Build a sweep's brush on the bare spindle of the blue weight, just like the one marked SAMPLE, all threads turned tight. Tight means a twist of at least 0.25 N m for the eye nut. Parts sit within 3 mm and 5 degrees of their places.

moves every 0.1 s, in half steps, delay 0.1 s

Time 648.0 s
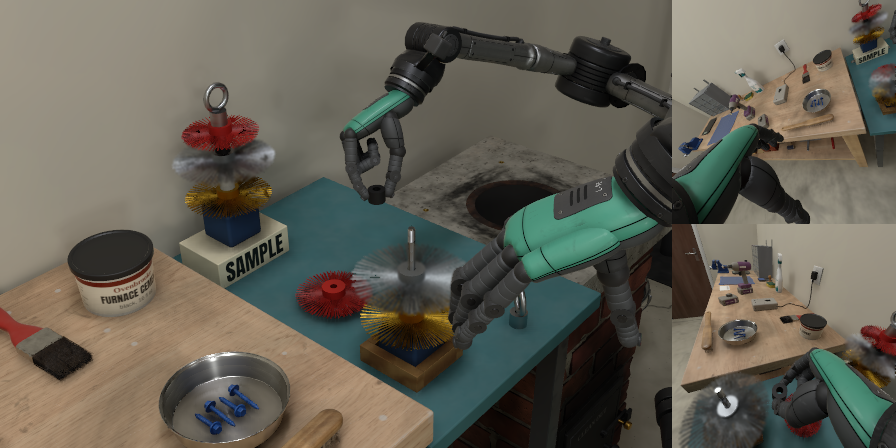C532 R503642499509585448402500482007t515532624i515563625m507545562r490542556l478542551e590633570 L530602374499600500597501476096t515512623i521394624m504394625r487393622l472396602e583625335

R530476419499450497500
R523496438499462497500
R517514459500480500500
R510520478500492500500
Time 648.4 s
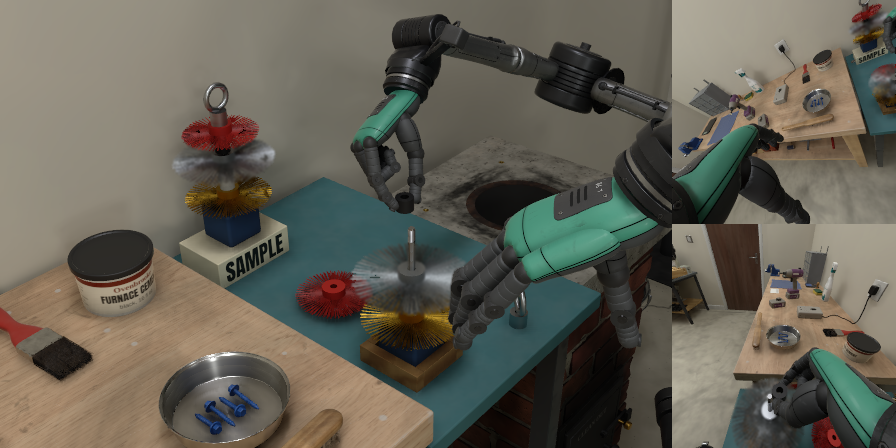C532 R510637482527585454413500450007t515532624i515563625m507545562r490542556l478542551e581632561 L530603374499600500597500476096t515512623i521394624m504394625r487393622l472396602e583626335

R505512491
hold
hold
hold
R502502501
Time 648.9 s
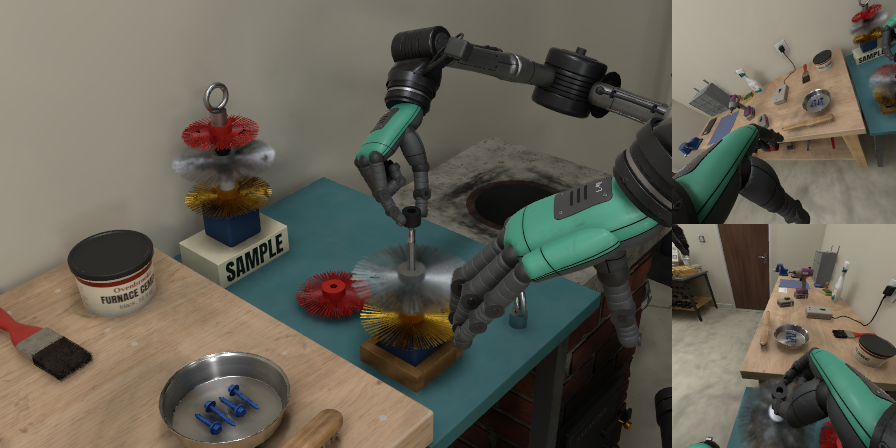C532 R512640480528585455415500447007t515532624i515563625m507545562r490542556l478542551e580633561 L530602374499600500597500476096t515512623i521394624m504394625r487393622l472396602e583626335

R502504501
R502508501
R500510500e503498503
R500512500
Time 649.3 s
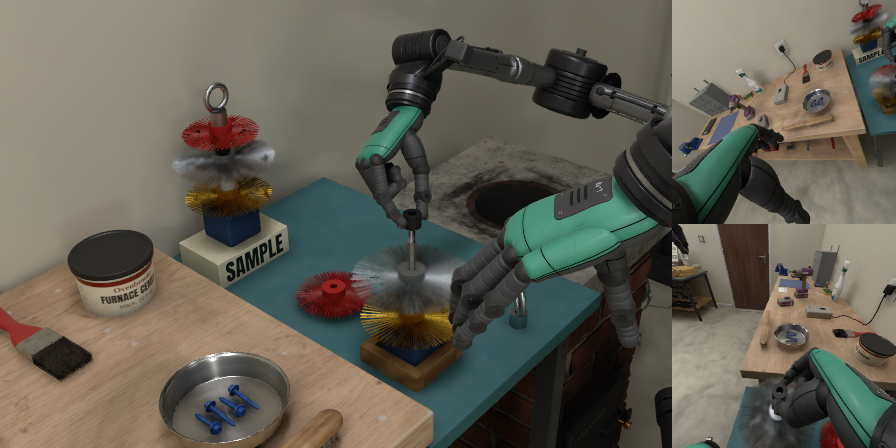C532 R512641480528585455415500447007t515532624i515563625m507545562r490542556l478542551e580634561 L530602374499600500597501476096t515512623i521394624m504394625r487393622l472396602e583626335

hold
hold
hold
R500520500
